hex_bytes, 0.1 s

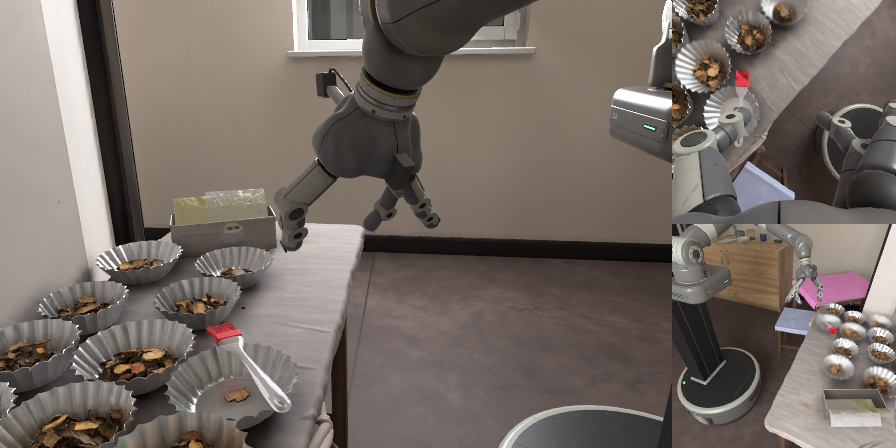R -3 199 586, -27 86 44, 85 -1 53, 89, tips 0 -57 176, 30 124 157, 0 55 178, -30 122 159. Camera 401, 0 32 95, 100 1 0

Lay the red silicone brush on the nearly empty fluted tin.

80280B7FB800800800694800800800800800800800800800800800800
